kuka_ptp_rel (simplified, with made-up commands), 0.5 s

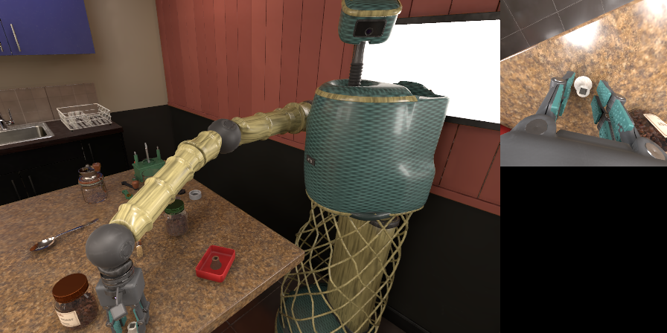R joints 94 -22 62 34 117 77 -24, 863 350 41, 1 0 -100, 97 -25 1, 42. Torso joints 807. Base. Camera 730 838 637, -29 -86 -41, -95 32 0

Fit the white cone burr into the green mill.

PTP_REL {A1 0.14, A2 0.23, A3 0.05, A4 0.48, A5 0.00, A6 -0.09, A7 0.15}
GRIP(0.0)
